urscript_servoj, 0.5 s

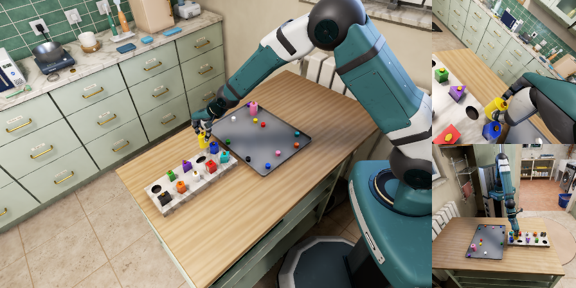R joints 34 38 102 2 7, 579 -347 892, 6 7 -100, 78 -63 0, 12, tips 15 25 125, 16 61 126, 7 44 67. Torso joints 620. Base. Camera 438 335 1550, 9 -69 -72, -100 -4 -9
servoj([0.5915, 0.6565, 1.7868, 0.0312, 0.1148])
rq_move(223)
set_thumb([0.015, 0.025, 0.125])
set_index([0.016, 0.061, 0.126])
set_middle([0.007, 0.044, 0.067])
set_torso([0.620])
set_base([0.000, 0.000, 0.0000])

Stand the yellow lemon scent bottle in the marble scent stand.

servoj([0.5343, 0.7310, 1.7920, -0.0452, 0.1188])
rq_move(255)
set_thumb([0.017, 0.032, 0.124])
set_index([0.017, 0.055, 0.124])
set_middle([0.007, 0.045, 0.066])
set_base([0.000, 0.000, -0.0002])
